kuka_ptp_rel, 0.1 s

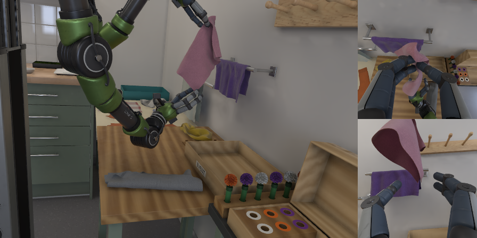R joints -36 6 41 -10 73 71, 499 30 269, 77 0 64, 0 -100 0, 66, tips 0 -42 146, 12 41 147, -12 42 147. L joints -21 6 142 23 -92 106, 520 50 507, 74 0 -67, 1 -100 0, 0, tips 0 7 143, 12 -8 145, -12 -8 145. Torso joints 794. Camera 199 -919 455, 25 93 -28, 97 -23 10

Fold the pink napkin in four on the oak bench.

R: GRIP(51.5)
R: SET_thumb({thumb_x 0.0, thumb_y 1.1, thumb_z 0.1})
R: SET_index({index_x 0.0, index_y -1.7, index_z 0.1})
R: SET_middle({middle_x 0.0, middle_y -1.9, middle_z 0.1})
L: PTP_REL {A1 0.09, A2 -0.39, A3 -0.06, A4 0.08, A5 0.40, A6 -0.23}
